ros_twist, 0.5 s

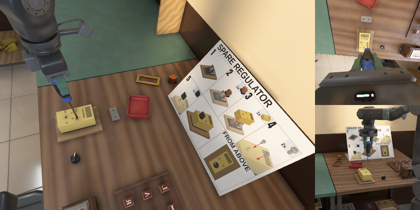R 297 -376 974, 0 0 -100, -97 -25 0, 31. Camera -70 -470 1363, 52 -27 -81, -30 -95 12

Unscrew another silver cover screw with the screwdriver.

twist: {linear: {x: 0.003, y: -0.002, z: 0.001}, angular: {x: -0.01, y: 0.00, z: -2.16}}
gripper: {position: 0.022}
